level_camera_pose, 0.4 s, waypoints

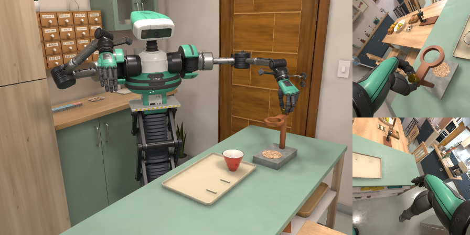R -269 278 1283, 0 100 0, 24 0 -97, 96, tips 15 -12 123, 21 106 124, 4 106 125, -13 107 122, -28 104 102. L 493 445 1414, 1 100 0, -28 0 96, 22, tips 16 -28 124, 24 -65 125, 7 -65 125, -10 -40 60, -21 -40 55. Base. Camera 674, -1 31 95, 100 3 0
R433569571500600500524500403096t500500500i500500500m500500500r500500500l500500500 L623611603501600500472500596022t500500500i500500500m500500500r500500500l500500500 B500500500

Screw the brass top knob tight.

L623611603501600500548500588007t501483495i498513496m500509497r500499497l500500498
